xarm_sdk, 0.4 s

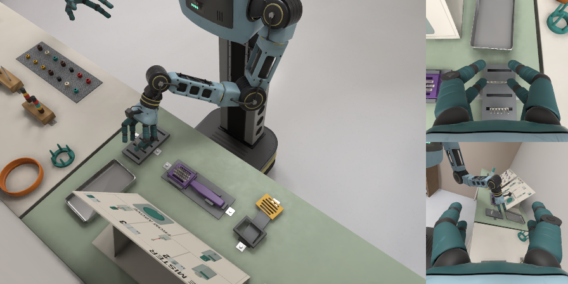R 340 -314 1145, 21 97 -15, 89 -12 43, 112, tips 19 -66 131, 19 66 131, -19 66 131, -19 -66 131. L 538 31 927, 64 0 -77, 0 -100 0, 35, tips 19 26 131, 19 -26 131, -19 -26 131, -19 26 131. Base. Camera 891 668 1920, -42 -37 -83, -63 78 -3
right.set_servo_cartesian([340.1, -314.0, 1145.5, 109.2, -62.8, 150.7])
right.set_gripper_position(850)
right.move_thumb(18.6, -65.8, 131.2)
right.move_index(18.6, 65.7, 131.2)
right.move_middle(-18.6, 65.7, 131.2)
right.move_ring(-18.6, -65.7, 131.2)
left.set_servo_cartesian([538.2, 31.1, 927.3, 179.8, -40.0, 0.4])
left.set_gripper_position(270)
left.move_thumb(18.6, 25.6, 131.3)
left.move_index(18.6, -26.1, 131.2)
left.move_middle(-18.6, -26.3, 131.2)
left.move_ring(-18.6, 26.4, 131.2)
base.move(0.0, 0.0, 0.0)

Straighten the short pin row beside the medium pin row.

right.set_servo_cartesian([340.3, -313.7, 1145.5, 109.3, -62.7, 150.6])
left.set_servo_cartesian([556.2, 112.1, 943.2, 180.0, -28.4, -0.1])
left.set_gripper_position(268)
left.move_thumb(18.6, 25.5, 131.3)
left.move_index(18.6, -25.9, 131.2)
left.move_middle(-18.6, -26.6, 131.1)
left.move_ring(-18.6, 26.4, 131.1)
base.move(0.0, -0.1, 0.0)
